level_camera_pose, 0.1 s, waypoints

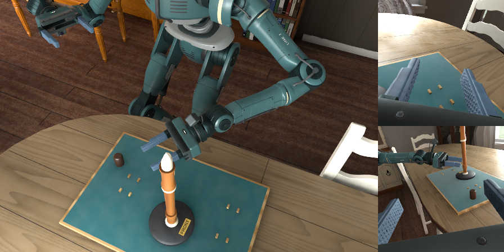R -350 596 815, 70 7 -71, -71 -7 -70, 110. L -92 695 441, -87 20 -46, -46 4 89, 56. Base. Camera 846, 1 79 62, 100 -1 0
R412649454570507429429493430110 L477674360413520454454504589056 B500500500

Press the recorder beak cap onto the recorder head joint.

L464689373417541463461503592056
